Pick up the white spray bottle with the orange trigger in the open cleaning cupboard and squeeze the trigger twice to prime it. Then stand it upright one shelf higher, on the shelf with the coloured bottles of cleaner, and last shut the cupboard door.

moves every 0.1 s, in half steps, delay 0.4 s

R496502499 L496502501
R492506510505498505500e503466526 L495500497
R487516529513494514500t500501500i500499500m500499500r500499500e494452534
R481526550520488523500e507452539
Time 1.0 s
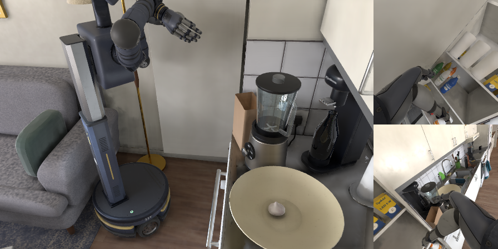C537 R503584527584552514516500401096t515488623i521606624m504606625r487607622l472604602e442569466 L472605632573527437435499424096t515512623i521394624m504394625r487393622l472396602e415671660

R475532565526486532500l500499500
R473538576531482539500 L496500501
R473544578534480545500t500502501i500498501m500497500r500497500l500498501
R472546572537478548500t500500501i500500501m500499500r500499500l500500501
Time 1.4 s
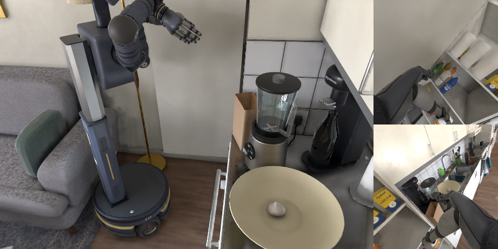C537 R500589535576560525521513403096t515489623i521604624m504606625r487606622l472604602e440565469 L472605631573527437435499424096t515512623i521394624m504394625r487393622l472396602e415671660

R469542563538478552500t500502501i500498501m500498500r500498500l500499501
R467536553538480552500t500500501i500499500m500501500r500501500l500500501
R469532542538480552500m500499500
R470532534538480552500m500499500
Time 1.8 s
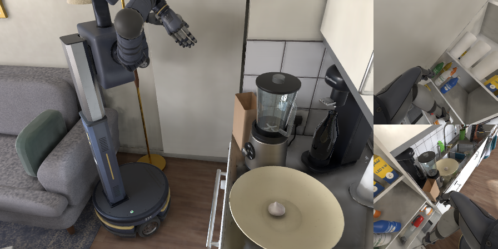C537 R495597551554570546525539412096t515490624i521604625m504604625r488604622l472603603e447563472 L472605632573527437435499424096t515512623i521394624m504394625r487393622l472396602e415670660

R470530528538480554500m500499500r500499500l500502499
R473528521536482554500t500501500i500504499l500498501
R475526517536482552500i500504499
R474526511536482552500l500499501
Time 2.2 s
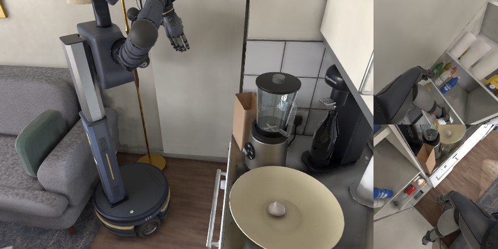C537 R488604562519568571515570430096t515490624i521599626m504603625r487605622l472602603e459575468 L472605632573527437435499424096t515512623i521394624m504394625r487393622l472396602e415670660

R475526507536482552500i500501500m500499500r500499500l500499501
R476526504536480552500l500500501
R478526502538480552500t500501500i500499500e529628523
R480524502538480552500l500501500e511618526
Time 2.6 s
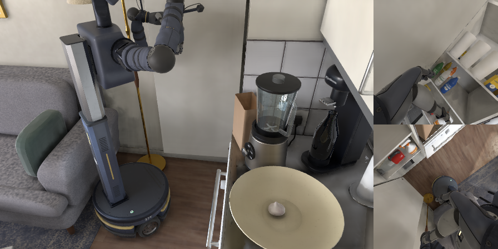C537 R482609567485546587492587452096t515491624i521602625m504603625r488603622l472601604e472598466 L472605631573527437435499424096t515512623i521394624m504394625r487393622l472396602e415670660

R480524502536480550500m500499500r500499500
R482524501536480550500
R488524500536480550500i500499500m500499500l499500500
R493524497536478550500l500499500
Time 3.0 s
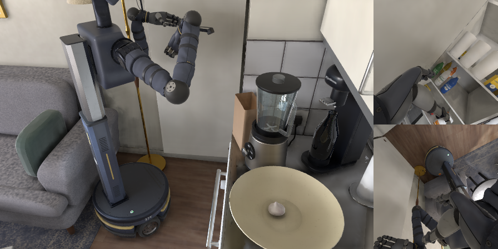C537 R478612569461510592462589474095t515492624i521601625m504602625r488603622l472600605e479633472 L472605631573527437435499424096t515512623i521394624m504394625r487393622l472396602e415670660

R497524496534478551500t500501501m500499500r500499500
R501522496534478551500l500499500
R501520496536476550500m500499500r500499500
R505520495536476550500
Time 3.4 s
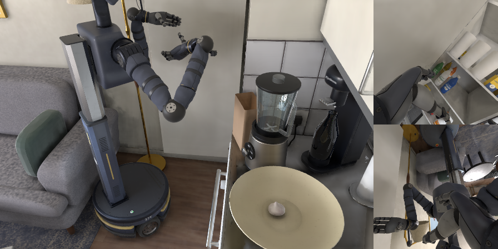C537 R476615569452470583434574489093t515492624i521600625m504601625r488602622l472601604e473654478 L472605631573527437435499424096t515512623i521394624m504394625r487393622l472396602e415670660

R508520497534476551500i500499500m500499500l500500501
R511522496532476551500t500502500i500498500m500499500r500499500
R517522495532476551500t500511502i500494501m500497500
R521522492532476551500t500503500i500498500m500498500r500499500
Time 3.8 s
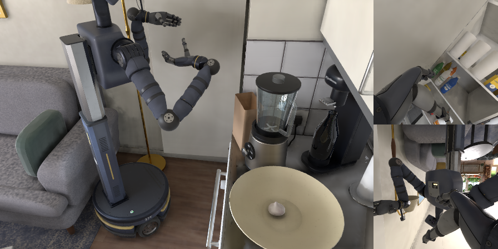C537 R478618567458433562412547492092t515493625i521600625m504600625r488601622l472600604e466670487 L472605631573527437435499424096t515512623i521394624m504394625r487393622l472396602e415670660

R525522491532474551500t500497499i500501500m500499500l500501500e485542564
R529526491530474552500t500495498r500499500l500499500
R533528492528474552500i500501500l500499500
R537536491528474554500r500499500
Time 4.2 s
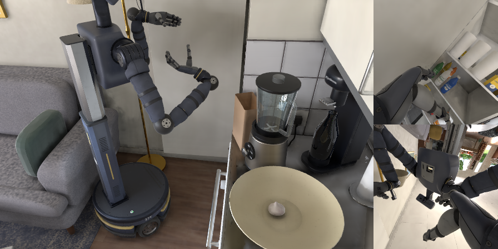C537 R484622565484407534403510480083t515499626i521596626m504598625r488600622l472600605e459682498 L472605631573527437435499424096t515512623i521394624m504394625r487393622l472396602e415670660

R543544490528476554500t500501500r500499500l500502499
R549556491528476554500
R553564488530476554500i500499500m500499500r500499500l499502499
R555574488530478554500
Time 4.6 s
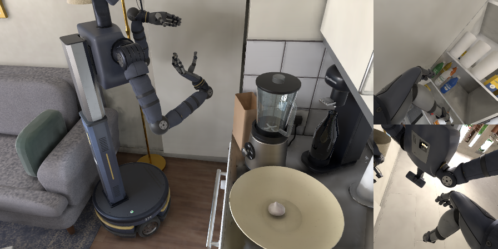C537 R493627562512402516409483463088t515495624i521598626m504598625r488599622l473596607e452689507 L472605631573527437435499424096t515512623i521394624m504394625r487393622l472396602e415670660

R552580486528480552500
R550584487527484550500
R548586487529486546500
R545590488528488542500
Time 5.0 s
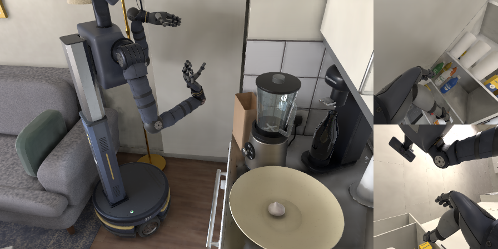C537 R506641560548412501429461442086t515496624i521597626m504597625r488598621l473595607e444694516 L472605631573527437435499424096t515512623i521394624m504394625r487393622l472396602e415670660

R543590488528492540500
R541592489528494540500e500504545
R540592487529494539500
R540592485529496537500
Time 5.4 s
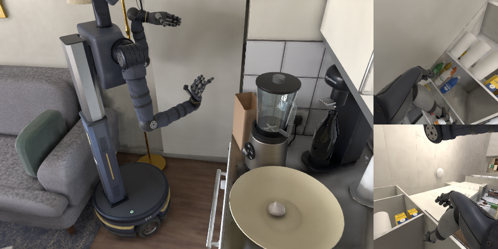C537 R518660557574433492451454426086t515496624i521597626m504597625r488598621l473595607e437696524 L472605631573527437435499424096t515512623i521394624m504394625r487393622l472396602e415670660

R538592485531496537500
R538592485533496537500
R538592485533498535500
R538592483533498535500e534496528
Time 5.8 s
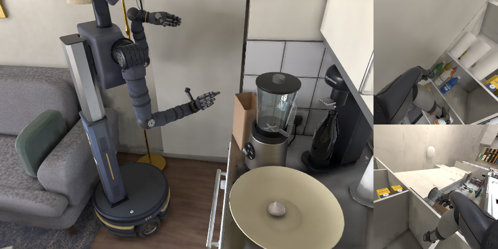C537 R528681554590459484466460415086t515496624i521597626m504597625r488598621l473595607e434697530 L472605631573527437435499424096t515512623i521394624m504394625r487393622l472396602e415670660

R540592483535498534500e545494512
R539588481534498532500e555492502
R535584481532500531500e557492498
R529572482529500525500e545492504
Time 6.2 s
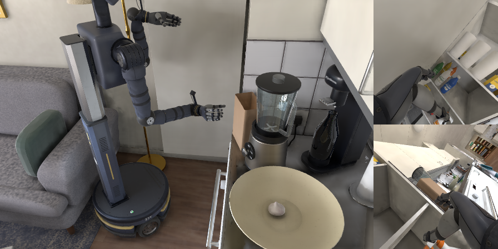C537 R537702550597487479477475406086t515496624i521597626m504597625r488598621l473595607e434697536 L472605632573527437435499424096t515512623i521394624m504394625r487393622l472396602e415670660

R524560486524498522500e533494514
R515540491517498515500
R503518495
hold
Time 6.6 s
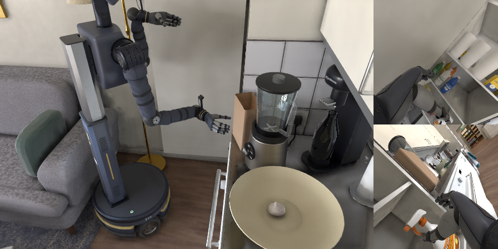C537 R545722546597515480481495402086t515496624i521597626m504597625r488598621l473595607e442696533 L472605631573527437435499424096t515512623i521394624m504394625r487393622l472396602e415671660

hold
hold
hold
hold
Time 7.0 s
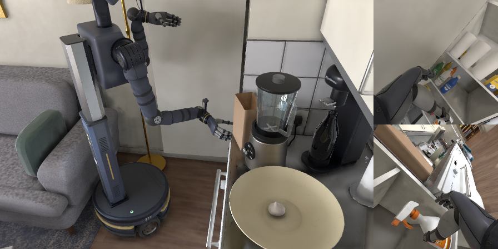C537 R547726546596520482482500402086t515496624i521597626m504597625r488598621l473595607e443696534 L472605631573527437435499424096t515512623i521394624m504394625r487393622l472396602e415670660

R494500499
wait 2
R498498498
hold
R502500498t500502501i500501500r500499500
R522502496500498500500t500501500i500499500m500499500
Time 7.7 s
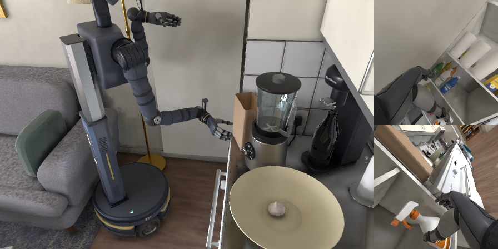C537 R546726546596520482482500402086t515496624i521597626m504597625r488598621l473595607e442696534 L472605631573527437435499424096t515512623i521394624m504394625r487393622l472396602e415670660

R542500496500496500500t500501500i500500499m500499500r500498500l500502499
R556500496500496500500t500509501i500497501m500498500
R562500495500496500500t500502500i500498500m500498500r500498500l500501500
R564500493t500507501i500496501m500498500
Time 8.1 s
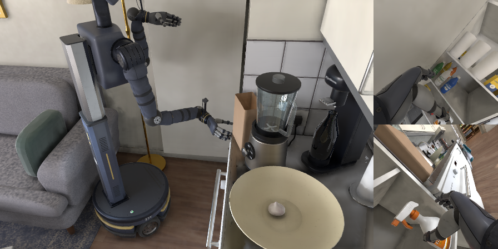C537 R547726545596520482482499402086t515497625i521598626m504597625r488598621l473595607e444695534 L472605631573527437435499424096t515512623i521394624m504394625r487393622l472396602e415670660

R557498492t500514500i500492500m500496500r500498500l499500500
R545498492502498502500t500501500i500501500m500499500
R531498492t500508500i500497500m500496500r500498500l500499501
R519498494t500491499i500502499m500499500
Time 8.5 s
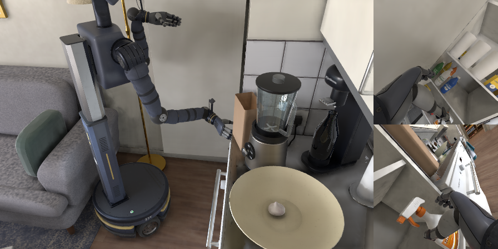C537 R562726544597520485485499401078t515502625i521594626m504595625r488595621l473595607e454692537 L472605631573527437435499424096t515512623i521394624m504394625r487393622l472396602e415670660

R512498498500500500500
Rm500501500
hold
hold
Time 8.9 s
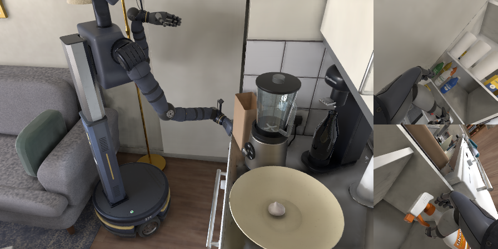C537 R570726543597521486485500401067t515509625i521591626m504592625r488594621l472595607e461690539 L472605631573527437435499424096t515512623i521394624m504394625r487393622l472396602e415670660

Rt500505500i500494500m500495500r500495500l499495501
Rt500512500i500487500m500488500r500488500l499489501
Rt500512500m500488500r500488500l499495501
Rt500504500i500498500m500499500r500494500l500497499
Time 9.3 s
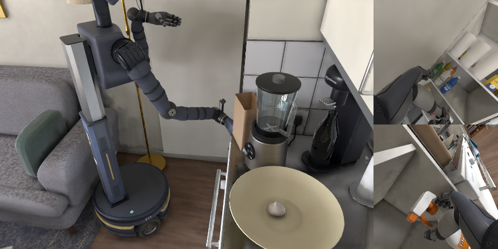C537 R571726543597521486485500401075t515501624i521592625m504592625r488593621l473592608e462689539 L472605631573527437435499424096t515512623i521394624m504394625r487393622l472396602e415670660

Rt500506500i500498500m500502500r500498500
Rt500509500i500496500
hold
Rt500510499i500492500m500496500r500497500l500497500
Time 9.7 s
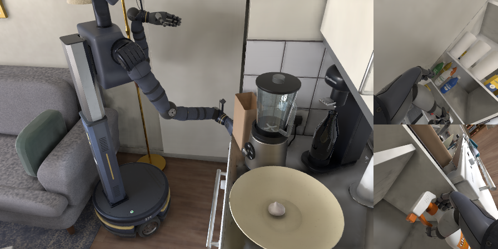C537 R571726543597521486485500401059t515510624i521584625m504583625r488581621l473584609e462689539 L472605631573527437435499424096t515512623i521394624m504394625r487393622l472396602e415670660

Ri500491500
Rt501510499i500490500r500496500l500496500
Rt501511499i500490499m500496499r500498500l500497500
hold
Ri499490499r500498500l500498500
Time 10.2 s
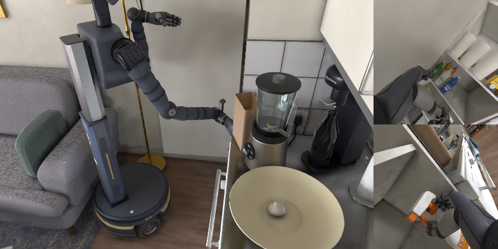C537 R571726543597521486485500401055t515513625i521584625m504583625r488580622l473582609e462689539 L472605632573527437435499424096t515512623i521394624m504394625r487393622l472396602e415670660

R494484501
R490464502
R477450506t504510499r500498500e492504491
R455446512499498496500t507510499i501493499m500499500
